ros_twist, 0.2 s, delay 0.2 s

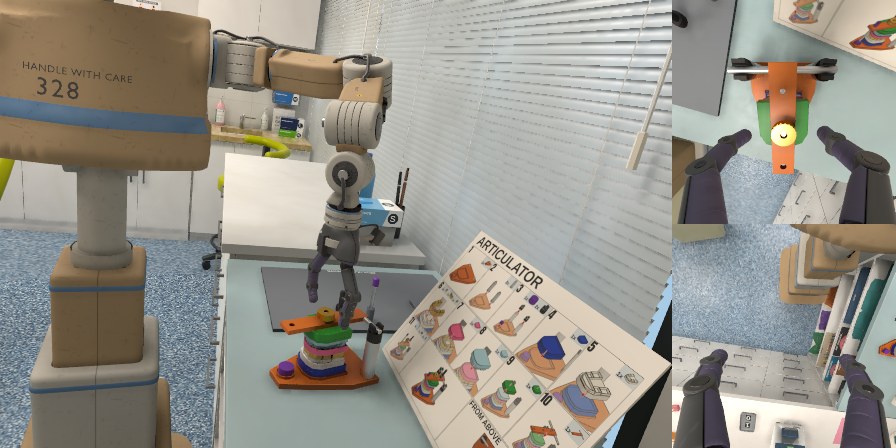R 285 -197 424, 0 0 -100, 0 100 0, 126, tips 0 -74 146, 0 74 147. L 431 385 130, 1 -1 -100, 97 25 1, 76, tips 0 47 146, 0 -46 147. Base. Camera 1106 102 509, -88 36 -30, 33 93 15

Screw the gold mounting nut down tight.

right_twist: {linear: {x: 0.000, y: 0.000, z: 0.000}, angular: {x: 0.00, y: 0.00, z: 0.00}}
right_gripper: {position: 0.126}
right_thumb: {thumb_x: 0.000, thumb_y: 0.000, thumb_z: 0.000}
right_index: {index_x: 0.000, index_y: 0.000, index_z: 0.000}
left_twist: {linear: {x: 0.000, y: 0.000, z: 0.000}, angular: {x: 0.00, y: 0.00, z: 0.00}}
left_gripper: {position: 0.075}
left_thumb: {thumb_x: 0.000, thumb_y: 0.000, thumb_z: 0.000}
left_index: {index_x: 0.000, index_y: 0.000, index_z: 0.000}
cmd_vel: {linear: {x: 0.000, y: 0.000}, angular: {z: 0.00}}
